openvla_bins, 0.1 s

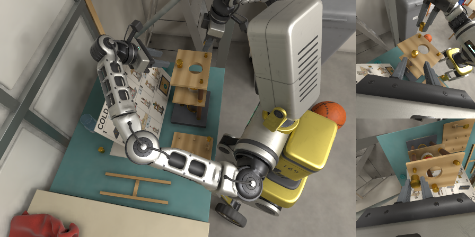R 102 -268 803, -20 41 89, -14 89 -44, 24. L -55 -202 755, 71 -6 70, 48 77 -42, 44. Base. Camera 971, -5 -45 -89

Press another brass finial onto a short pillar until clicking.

128 129 130 128 128 128 1 128 128 128 128 128 128 101 128 128 128
